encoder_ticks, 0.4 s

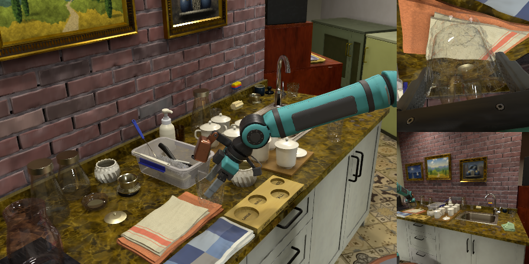R joints 7 1 107 0 35 1, 788 -86 930, 60 -7 -79, 13 99 0, 89. Base. Camera 851 976 1549, -3 -92 -38, -100 5 -5
2124,2061,3260,2044,2443,2058,89,0,0,2048

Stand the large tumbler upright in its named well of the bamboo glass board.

2143,1962,3400,2045,2406,2051,79,0,0,2048
